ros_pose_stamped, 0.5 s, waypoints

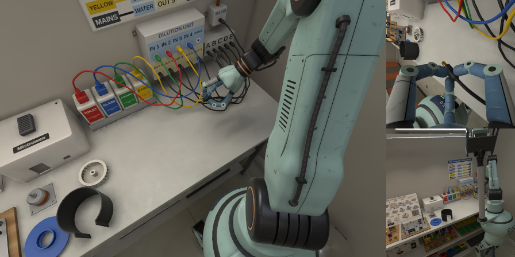R 383 -105 178, 21 68 -71, -24 -66 -71, 13, tips 0 -13 131, 14 6 132, -14 6 132. Base. Head -32 58. Camera 28 174 695, 45 -28 -85, -53 -85 0
pose: {position: {x: 0.3833, y: -0.1053, z: 0.1784}, orientation: {x: -0.911, y: 0.153, z: -0.050, w: 0.380}}
gripper: {position: 0.0126}
thumb: {thumb_x: 0.0000, thumb_y: -0.0129, thumb_z: 0.1314}
index: {index_x: 0.0142, index_y: 0.0057, index_z: 0.1320}
middle: {middle_x: -0.0136, middle_y: 0.0057, middle_z: 0.1321}
base: {forward: 0.0000, left: 0.0000, turn_left: 0.000}
head: {pan: -0.557, tilt: 1.011}

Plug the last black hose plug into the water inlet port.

pose: {position: {x: 0.4616, y: -0.1911, z: 0.2529}, orientation: {x: -0.815, y: 0.408, z: -0.135, w: 0.389}}
gripper: {position: 0.0005}
thumb: {thumb_x: 0.0000, thumb_y: -0.0126, thumb_z: 0.1319}
index: {index_x: 0.0012, index_y: 0.0047, index_z: 0.1240}
middle: {middle_x: -0.0006, middle_y: 0.0038, middle_z: 0.1231}
base: {forward: 0.0001, left: 0.0000, turn_left: 0.000}
